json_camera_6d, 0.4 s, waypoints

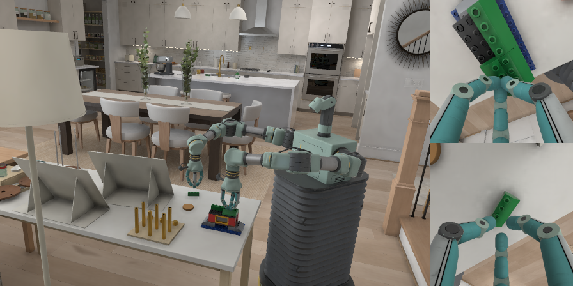R -114 233 1844, -5 95 30, -8 -30 95, 18, tips 0 -17 146, 14 8 146, -15 9 147. L 70 292 1509, -5 96 29, 30 -26 92, 0, tips 0 7 147, 7 -5 146, -5 -4 147. Base. Camera 833, 5 -95 -29
{"right": {"position": [-0.114, 0.233, 1.844], "rotation": [-0.996, -0.022, -0.091, -0.081, -0.299, 0.951], "gripper": 0.018, "thumb": [0.000, -0.017, 0.146], "index": [0.014, 0.008, 0.146], "middle": [-0.015, 0.009, 0.147]}, "left": {"position": [0.070, 0.292, 1.509], "rotation": [-0.952, -0.131, 0.277, 0.302, -0.263, 0.916], "gripper": 0.000, "thumb": [0.000, 0.007, 0.147], "index": [0.007, -0.005, 0.146], "middle": [-0.005, -0.004, 0.147]}, "base": [0.000, 0.000, 0.000]}

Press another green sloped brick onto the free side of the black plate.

{"right": {"position": [-0.114, 0.232, 1.844], "rotation": [-0.996, -0.021, -0.091, -0.080, -0.298, 0.951], "gripper": 0.018, "thumb": [0.000, -0.017, 0.146], "index": [0.014, 0.008, 0.147], "middle": [-0.015, 0.009, 0.147]}, "left": {"position": [0.070, 0.310, 1.514], "rotation": [-0.952, -0.131, 0.277, 0.303, -0.263, 0.916], "gripper": 0.000, "thumb": [0.000, -0.003, 0.142], "index": [-0.004, 0.002, 0.139], "middle": [0.006, 0.003, 0.140]}, "base": [0.000, 0.000, 0.000]}
